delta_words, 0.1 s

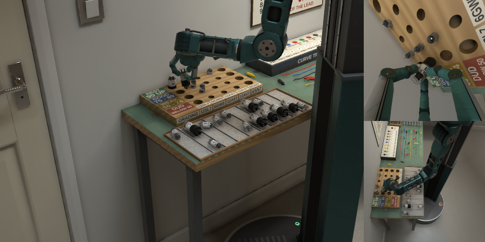R -21 743 1644, -20 86 47, -55 30 -78, 23, tips 0 -24 152, 11 7 148, -19 11 152. Base. Camera 859, -2 49 87, 100 4 0

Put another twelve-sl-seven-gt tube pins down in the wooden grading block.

R left 17 down 9 away 10 tipaway 4 ccw 2 tipleft 6 close 15t500510496i499499500m512493494 B500500500
